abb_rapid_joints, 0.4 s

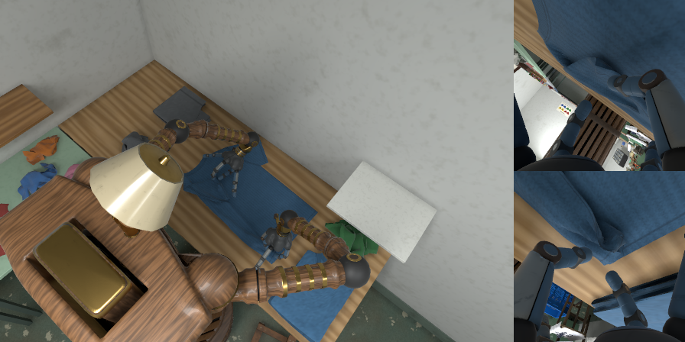R joints 47 92 -132 116 -91 58 -25, 454 -249 859, -28 0 -96, 0 -100 0, 36, tips 0 -28 179, 146 0 158, 0 28 179, -146 0 157. L joints 21 72 -115 55 -73 106 22, 584 224 859, -74 19 -64, 62 -16 -77, 40, tips 0 30 179, 145 0 158, 0 -30 179, -142 0 161. Torso joints 431. Base. Camera -34 -431 2520, 41 27 -87, 63 -77 6
T_ROB_R: MoveAbsJ [46.7,92.1,-131.8,116.4,-91.4,57.6,-24.7], vmax, fine, tool0;
T_ROB_R: g_MoveTo 36.0;
T_ROB_R: Set_thumb [0.0,-27.8,178.6];
T_ROB_R: Set_index [145.9,0.0,157.6];
T_ROB_R: Set_middle [-0.3,27.9,178.6];
T_ROB_R: Set_ring [-145.8,0.0,157.3];
T_ROB_L: MoveAbsJ [21.4,71.9,-114.8,55.4,-73.1,106.2,21.7], vmax, fine, tool0;
T_ROB_L: g_MoveTo 40.0;
T_ROB_L: Set_thumb [0.0,29.5,178.8];
T_ROB_L: Set_index [145.4,0.0,157.6];
T_ROB_L: Set_middle [0.4,-30.0,178.7];
T_ROB_L: Set_ring [-142.3,0.0,160.9];
Set_torso [431.2];
Set_base [0.0,0.0,0.0];

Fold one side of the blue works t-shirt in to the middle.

T_ROB_R: MoveAbsJ [46.9,92.7,-131.3,116.8,-91.9,57.4,-24.3], vmax, fine, tool0;
T_ROB_R: g_MoveTo 35.7;
T_ROB_R: Set_thumb [0.0,-28.2,178.5];
T_ROB_R: Set_index [145.9,0.0,157.5];
T_ROB_R: Set_middle [-0.3,28.2,178.7];
T_ROB_R: Set_ring [-145.9,0.0,157.3];
T_ROB_L: MoveAbsJ [22.6,72.8,-114.3,57.3,-73.2,105.1,23.1], vmax, fine, tool0;
T_ROB_L: g_MoveTo 39.5;
T_ROB_L: Set_thumb [0.0,29.7,179.3];
T_ROB_L: Set_index [145.7,0.0,157.7];
T_ROB_L: Set_middle [0.4,-29.5,178.5];
T_ROB_L: Set_ring [-146.7,0.0,156.6];
Set_base [0.0,0.2,0.0];
